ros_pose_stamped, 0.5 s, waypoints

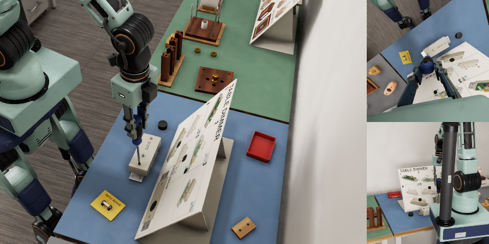R 388 34 1064, 0 1 -100, 9 100 1, 31. Base. Camera 710 -442 1750, -25 61 -76, 89 46 7
pose: {position: {x: 0.3877, y: 0.0338, z: 1.0642}, orientation: {x: -0.047, y: -0.999, z: -0.003, w: 0.002}}
gripper: {position: 0.0309}
base: {forward: 0.0000, left: 0.0000, turn_left: 0.000}

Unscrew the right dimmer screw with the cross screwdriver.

pose: {position: {x: 0.3868, y: 0.0326, z: 1.0612}, orientation: {x: 0.025, y: -1.000, z: -0.002, w: 0.005}}
gripper: {position: 0.0005}
base: {forward: -0.0001, left: -0.0001, turn_left: 0.000}
